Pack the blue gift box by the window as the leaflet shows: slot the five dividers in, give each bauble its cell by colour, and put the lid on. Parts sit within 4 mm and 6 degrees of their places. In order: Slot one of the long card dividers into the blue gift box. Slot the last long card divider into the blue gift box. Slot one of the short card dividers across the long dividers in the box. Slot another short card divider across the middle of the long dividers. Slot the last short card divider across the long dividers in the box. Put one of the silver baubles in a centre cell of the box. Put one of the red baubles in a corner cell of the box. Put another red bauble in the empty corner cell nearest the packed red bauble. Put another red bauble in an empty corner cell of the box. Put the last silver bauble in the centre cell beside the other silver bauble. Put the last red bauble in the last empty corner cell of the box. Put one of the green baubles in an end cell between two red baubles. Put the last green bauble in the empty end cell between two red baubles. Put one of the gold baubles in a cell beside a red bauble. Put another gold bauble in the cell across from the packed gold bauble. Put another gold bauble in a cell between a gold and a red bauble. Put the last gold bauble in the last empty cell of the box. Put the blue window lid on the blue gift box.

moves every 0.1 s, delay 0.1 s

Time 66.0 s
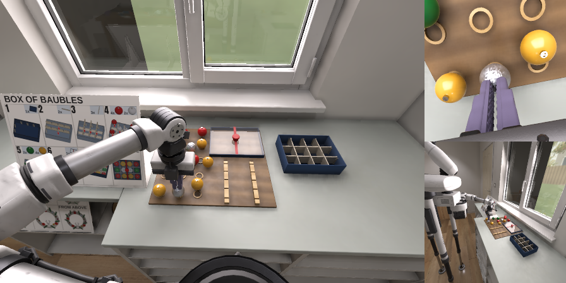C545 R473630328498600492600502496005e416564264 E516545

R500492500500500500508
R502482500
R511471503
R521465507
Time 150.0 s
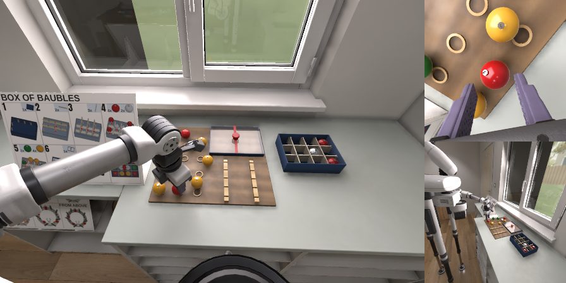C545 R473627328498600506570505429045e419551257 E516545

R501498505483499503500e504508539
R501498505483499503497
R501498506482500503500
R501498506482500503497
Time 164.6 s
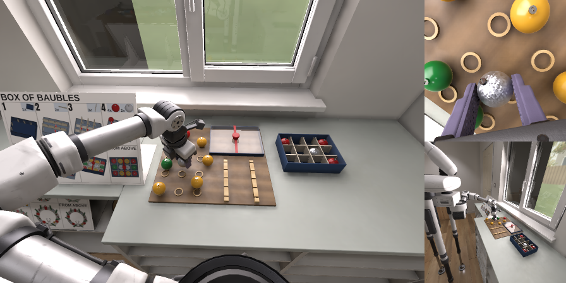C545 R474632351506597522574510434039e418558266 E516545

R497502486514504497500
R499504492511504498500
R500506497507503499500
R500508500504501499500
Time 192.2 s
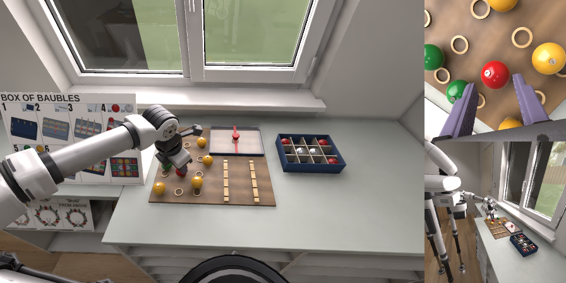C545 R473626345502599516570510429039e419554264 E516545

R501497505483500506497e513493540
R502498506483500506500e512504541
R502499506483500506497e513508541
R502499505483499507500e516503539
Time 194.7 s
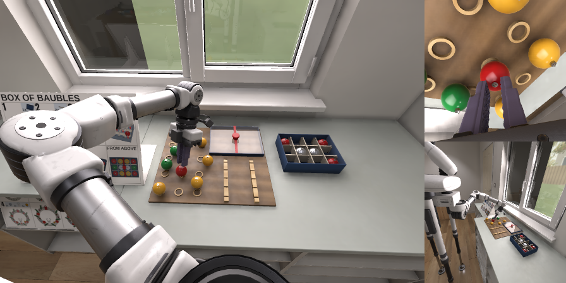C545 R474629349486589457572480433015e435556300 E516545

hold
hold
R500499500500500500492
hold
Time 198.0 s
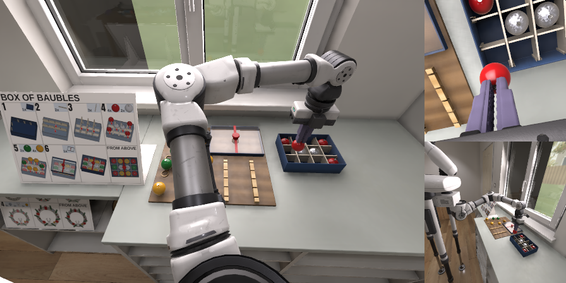C545 R570611356500600499600500495005e484552330 E516545

R500513500
R500506500
R500502500500500500500
hold
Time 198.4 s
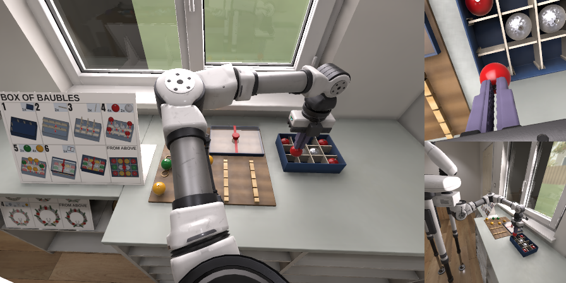C545 R571616356501600500600499496005e483553330 E516545

hold
R500508500
R500516500
R500521500500499500500
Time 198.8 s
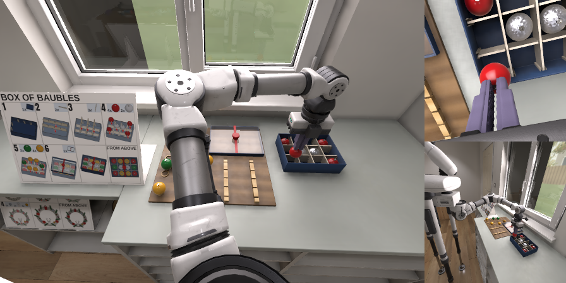C545 R571618356501600500600499496005e483554331 E516545

R499522500
R500521500
R500519500
R500513500
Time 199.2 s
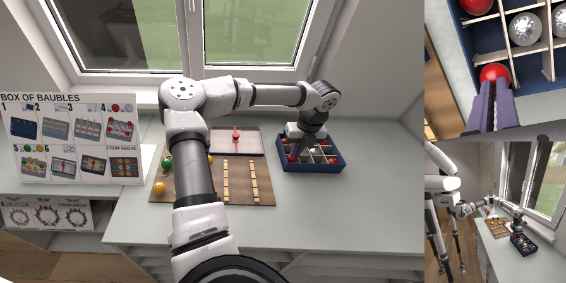C545 R570628356500600500600500497005e483559332 E516545

R500508500
R500504500
hold
hold
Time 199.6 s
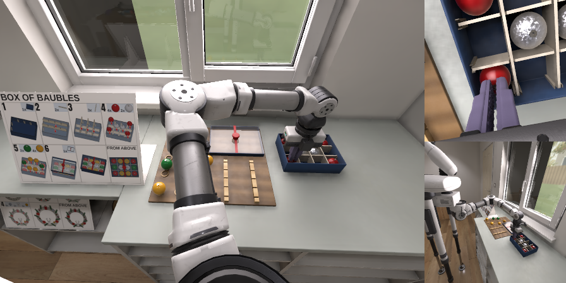C545 R570631356501600500600499497005e484560332 E516545

hold
R500500500500500500510
hold
hold
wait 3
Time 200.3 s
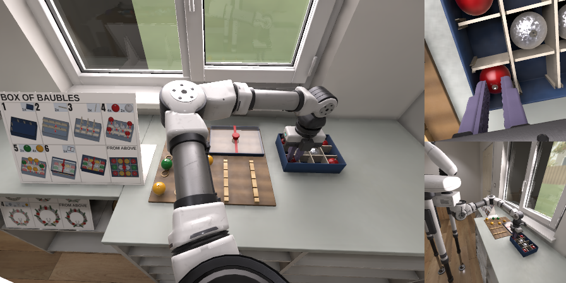C545 R570631356501600500600499497015e484560332 E516545

R500495500
R499485500
R490478501500502500505
R476475503500505500500
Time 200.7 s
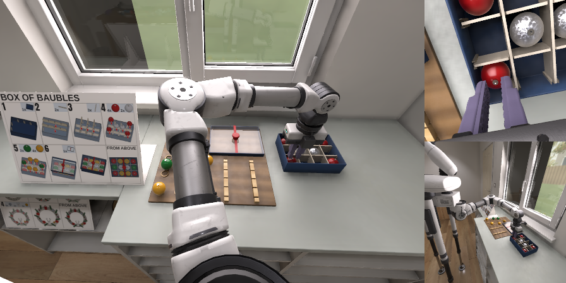C545 R570626356501600500600499496015e483558332 E516545

R466478505500509500500
R463485505500514500500
R463492505500517501500
R463496505500518501500
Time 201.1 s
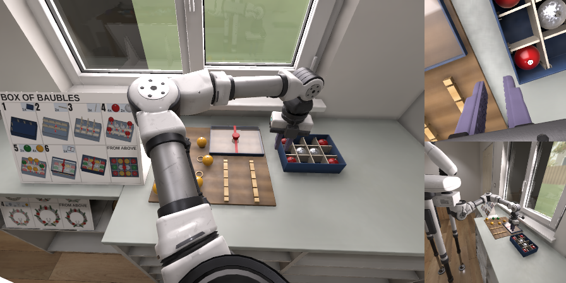C545 R554618358500600500597500476020e469554326 E516545

R463498504500519500500
R463499504500519500500
R464500505499519500500
R464500505499519501500
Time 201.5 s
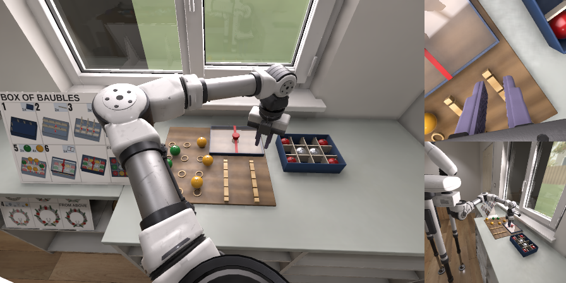C545 R538617360501600500586499450020e456557320 E516545

R463500505500518501500
R463500504500518500500
R464500504500519500500e476511484
R464500505500519500500
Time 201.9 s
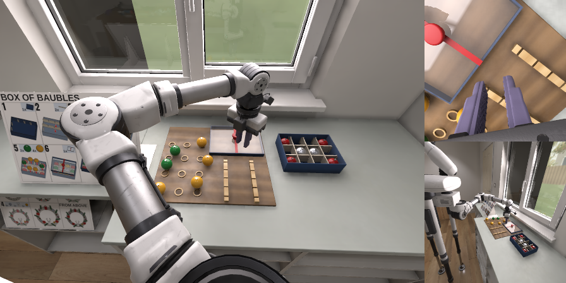C545 R522618362501600500569500428020e445560313 E516545

R464500505500519500500
R463500505500519501500
R463500505500519501500
R463501505500519500500
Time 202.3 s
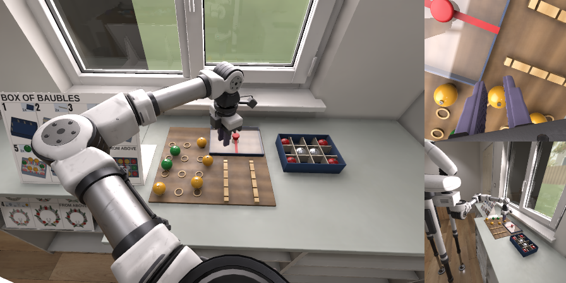C545 R508618364500600500549500413020e439562307 E516545

R463501504500518500500
R463500504500518500500
R464500505500519501500
R464500505500519501500
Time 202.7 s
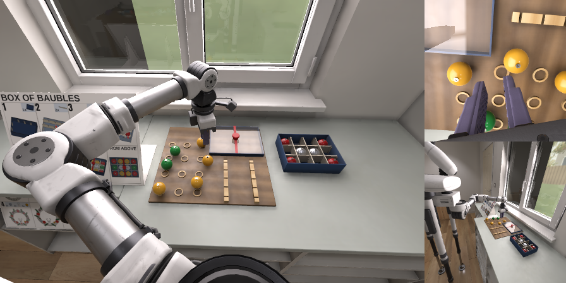C545 R492618366501600500523500403020e432565299 E516545

R461501505499517500500
R456503505499515500500
R456506505500511500500
R462508505
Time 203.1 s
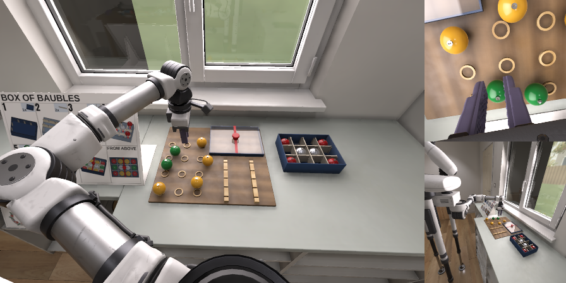C545 R472619369501600500497500400020e426568291 E516545

R474510504
R488512502
R497510500
hold
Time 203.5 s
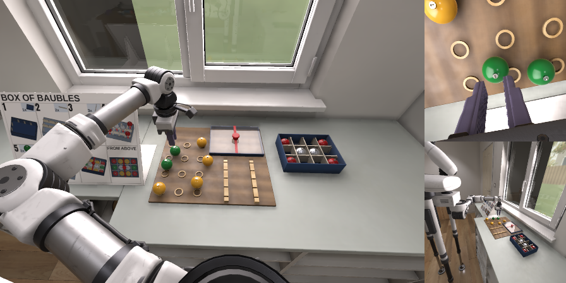C545 R465623370501600500496500400020e424570289 E516545

hold
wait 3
R501500501
hold
hold
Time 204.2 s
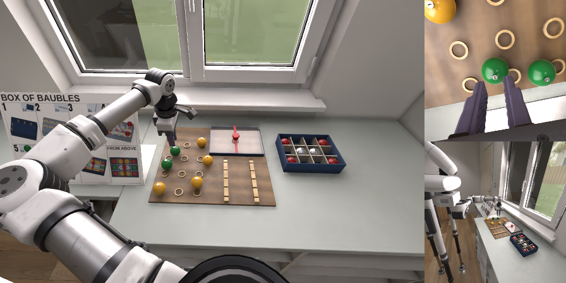C545 R465624370501600500496500400020e424571289 E516545

hold
R500505500500500500495
R501510500
R501512500
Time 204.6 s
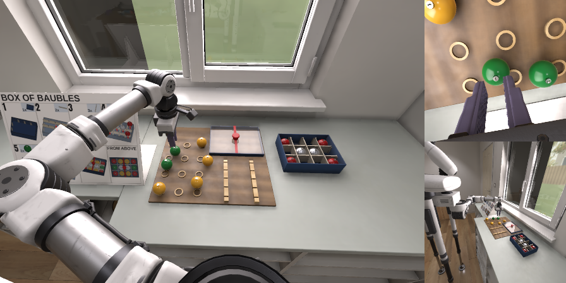C545 R465626370501600500496500400020e424572289 E516545

R501512500
R500510500
R500507500
hold
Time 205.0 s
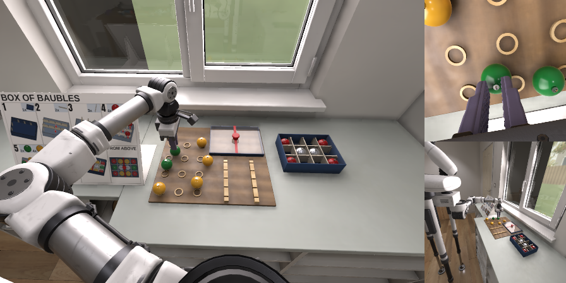C545 R465630370501600500496500400015e424574289 E516545

R500501500
R500501500500500500492
hold
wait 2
R500501500
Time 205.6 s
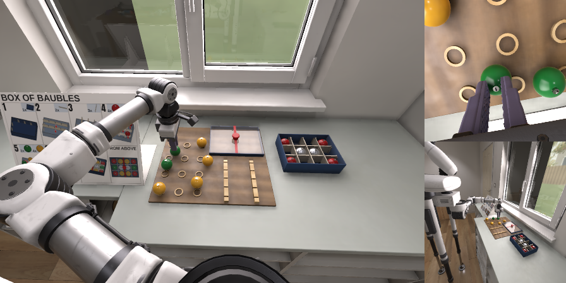C545 R465630370501600500496500400006e424574290 E516545

R500501500500500500497
hold
hold
R500501500500500500508
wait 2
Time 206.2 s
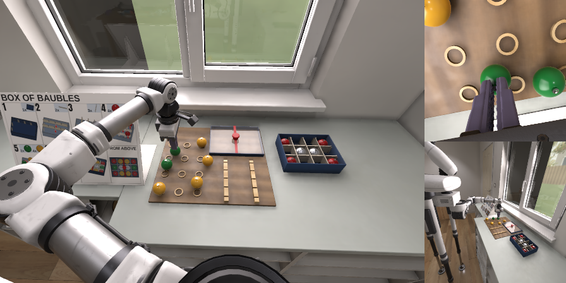C545 R465630370501600500496500400005e424574289 E516545

hold
hold
hold
R500492500
R502481500
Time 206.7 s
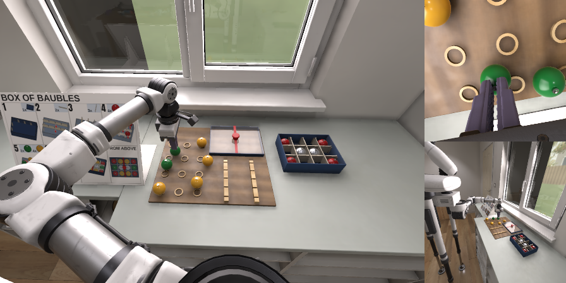C545 R465630370501600500496500400006e424574289 E516545

R512469500e504489505
R523464499e508484510
R537470499e512484516
R547478500
